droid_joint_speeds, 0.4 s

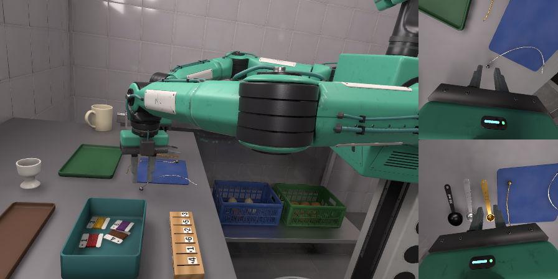R joints 92 22 -103 75 96 -80 37, 680 -106 39, -4 -1 -100, -28 96 0, 24. L joints 89 26 -99 78 91 -81 -12, 683 132 38, 0 0 -100, -90 -43 0, 28. Torso joints 615. Camera 529 775 376, -1 -95 -31, -99 -4 13

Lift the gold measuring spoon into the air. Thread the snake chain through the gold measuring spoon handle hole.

[-0.08, -0.01, -0.01, -0.03, -0.05, 0.06, -0.01, 0.78, -0.08, -0.01, -0.02, -0.03, -0.06, 0.07, -0.01, 0.75, 0.000]
